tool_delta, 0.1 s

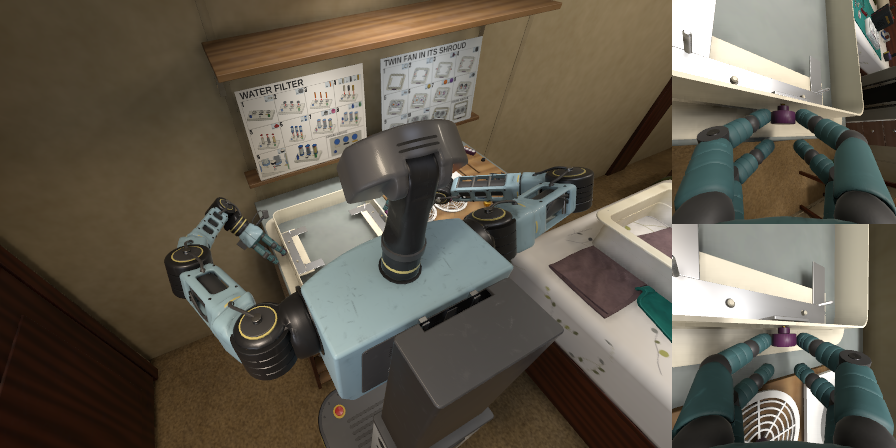R 153 783 806, -56 74 37, -32 -60 73, 23, tips 18 -20 131, 19 20 131, -19 19 131, -19 -19 131. L -233 784 632, 70 67 -25, 32 -61 -73, 23, tips 19 19 131, 19 -20 131, -19 -18 131, -19 18 131. Base. Camera 828, -4 72 70, 100 6 0

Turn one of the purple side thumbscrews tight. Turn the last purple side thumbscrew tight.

R500500500498501499484t500504499i500494498m500495498r500505498 L498499502498499498485t500497498i500507497m500506498r500495497 B500500500
